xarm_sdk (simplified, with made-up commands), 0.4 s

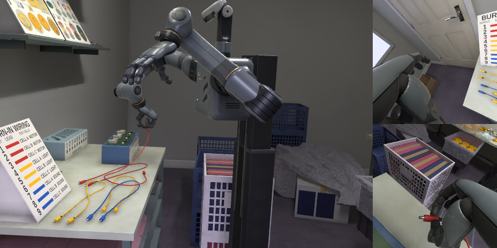R 327 -307 978, 14 -31 -94, -99 -7 -12, 1, tips 15 31 108, 24 50 110, 6 45 63, -14 43 56. L 402 422 1234, 1 0 -100, -79 -62 -1, 96, tips 17 37 106, 32 -130 106, 6 -131 107, -21 -131 103. Base. Camera 545 1574 1307, -22 -96 -16, -98 21 4
right.set_servo_cartesian([326.5, -307.1, 977.6, -172.7, -18.2, -88.4])
right.set_gripper_position(5)
right.move_thumb(15.5, 30.6, 107.7)
right.move_index(24.2, 50.3, 109.8)
right.move_middle(5.6, 45.1, 62.9)
right.move_ring(-13.6, 42.8, 56.0)
left.set_servo_cartesian([401.8, 421.6, 1234.3, -179.3, -0.4, -51.8])
left.set_gripper_position(850)
left.move_thumb(17.2, 36.6, 106.5)
left.move_index(31.9, -130.2, 106.2)
left.move_middle(5.6, -130.9, 107.2)
left.move_ring(-20.6, -131.4, 103.3)
base.move(0.0, 0.0, 0.0)

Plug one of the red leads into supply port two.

right.set_servo_cartesian([292.4, -416.2, 987.0, -172.5, -18.6, -65.0])
right.set_gripper_position(0)
right.move_thumb(18.8, 44.6, 101.7)
right.move_index(23.2, 36.5, 99.7)
right.move_middle(5.6, 45.3, 63.6)
right.move_ring(-13.4, 42.8, 56.0)
left.set_servo_cartesian([401.5, 421.4, 1234.6, -179.2, -0.4, -51.8])
left.move_thumb(18.0, 36.7, 106.5)
left.move_index(31.6, -130.5, 105.7)
left.move_ring(-20.1, -131.3, 103.4)
